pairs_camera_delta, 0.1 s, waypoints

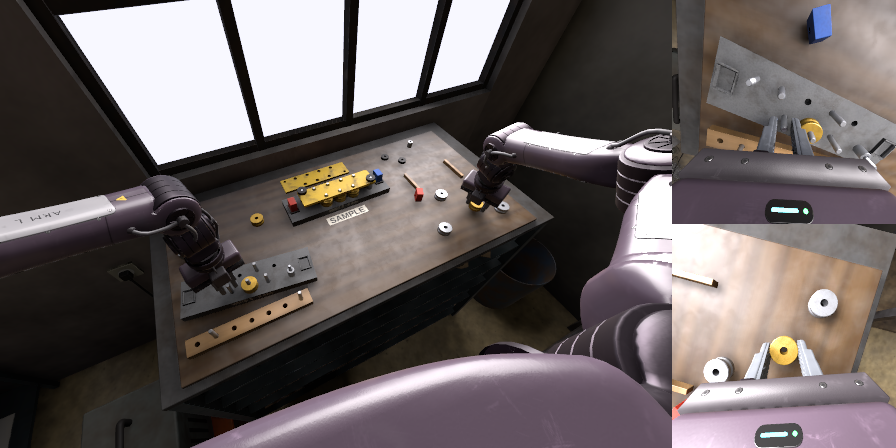R 435 -62 834, 24 38 89, 72 55 -43, 37. L -256 146 639, 0 62 79, 78 -49 39, 19. Base. Camera 661, 0 -61 -79

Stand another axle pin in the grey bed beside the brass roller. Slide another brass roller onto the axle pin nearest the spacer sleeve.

R: position x=-2 y=-4 z=-6 rotation rx=-0.2 ry=+0.1 rz=+0.0 grip=-10 | L: position x=+0 y=-3 z=-4 rotation rx=+0.2 ry=-0.3 rz=+0.2 | base forward=+0 left=+0 turn_left=+0.0
